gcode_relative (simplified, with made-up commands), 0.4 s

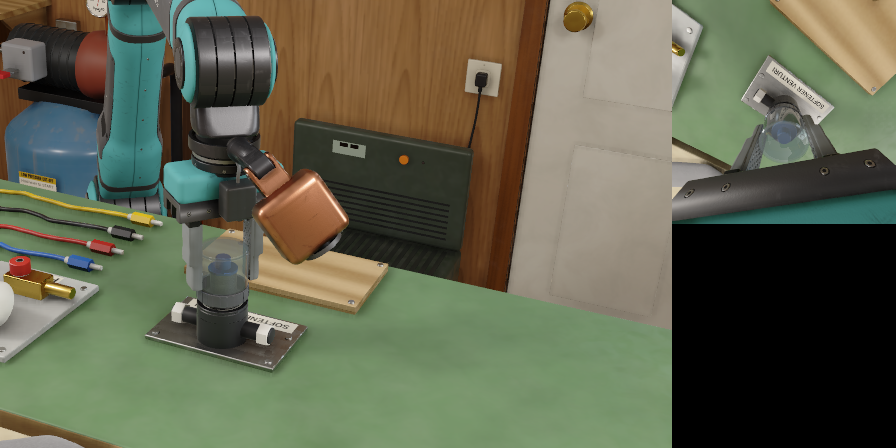R 897 -94 84, 0 0 -100, -7 100 0, 52. Camera 1758 -391 566, -81 40 -42, 42 91 6

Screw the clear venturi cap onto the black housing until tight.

G91 G1 X0.7 Y-0.7 Z-0.3 A-0.1 B0.0 C-45.8 S41.7
